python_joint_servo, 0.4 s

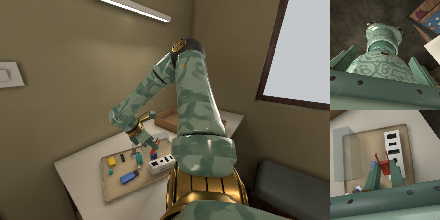R joints 13 134 -30 120 129 -90 0, 285 -563 117, -43 -38 -81, -67 74 1, 21. L joints 145 21 -92 120 164 -98 126, 324 36 236, -12 -1 -99, 0 -100 1, 110. Torso joints 179. Base. Head -81 21. Camera 157 -92 470, 15 -92 -36, -99 -16 0
right.servo_j([0.229, 2.335, -0.530, 2.097, 2.255, -1.578, 0.006])
right.gripper.move(0.021)
left.servo_j([2.525, 0.365, -1.604, 2.102, 2.861, -1.712, 2.192])
left.gripper.move(0.110)
torso.move(0.179)
base.move(0.000, 0.000, 0.000)
head.move(-1.407, 0.363)

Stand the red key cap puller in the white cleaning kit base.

right.servo_j([-0.213, 2.335, -0.446, 2.104, 2.222, -1.814, 0.411])
right.gripper.move(0.013)
left.servo_j([2.522, 0.366, -1.605, 2.104, 2.858, -1.709, 2.191])
torso.move(0.180)
